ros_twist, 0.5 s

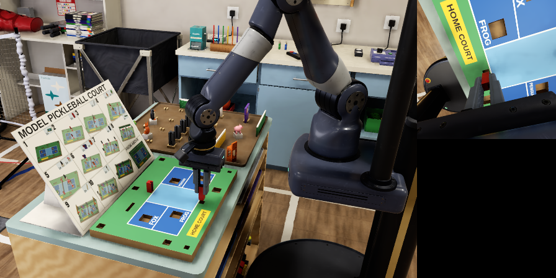R 386 274 69, 0 0 -100, 100 -3 0, 13. Base. Camera 120 1118 656, 25 -86 -44, -96 -29 1

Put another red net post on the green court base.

twist: {linear: {x: 0.000, y: 0.001, z: -0.011}, angular: {x: 0.00, y: 0.00, z: 0.00}}
gripper: {position: 0.000}
cmd_vel: {linear: {x: 0.000, y: 0.000}, angular: {z: 0.000}}
